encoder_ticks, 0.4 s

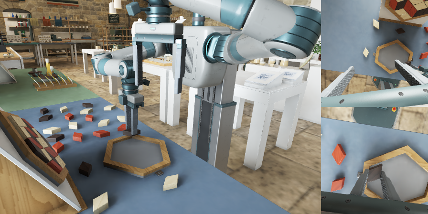R joints 77 1 -87 99 -103 96 -90, 484 126 62, 0 -1 -100, -12 99 -1, 38. L joints 107 64 -83 112 -74 107 -105, 507 382 315, 0 -1 -100, 40 -92 1, 128. Torso joints 731. Base. Camera 807 902 458, -49 -81 -33, -86 51 2
2921,2056,1064,3170,878,3135,1027,38,3271,2771,1103,3320,1209,3270,852,128,731,0,0,2048

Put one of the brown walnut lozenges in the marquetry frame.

2918,2055,1064,3168,875,3129,1030,35,3271,2771,1103,3320,1209,3270,852,128,731,0,0,2048
